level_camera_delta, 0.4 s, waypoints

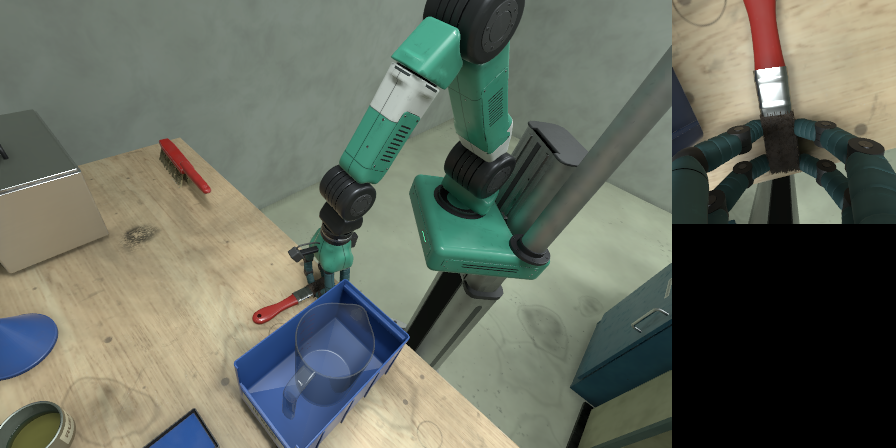R 60 601 438, -5 100 -2, -50 0 87, 21, tips 18 -23 146, 18 15 145, -18 19 146, -18 -19 146. Camera 1516, 10 69 72, 99 -15 0

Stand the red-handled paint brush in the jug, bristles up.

R501462498499503496485t500515495i500479491m500476490r500524489
